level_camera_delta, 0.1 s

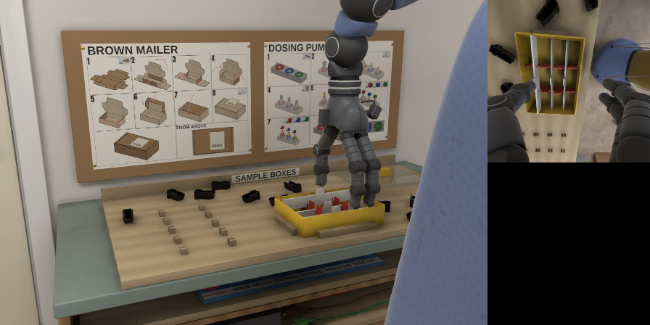R 186 263 837, 0 100 -1, 36 -1 -93, 120, tips 0 -72 177, 15 71 178, -15 70 178. Base. Camera 364, 0 25 97, 100 1 0

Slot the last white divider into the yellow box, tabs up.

R498505501500500500501t500500500i500500500m500500500 B500500500
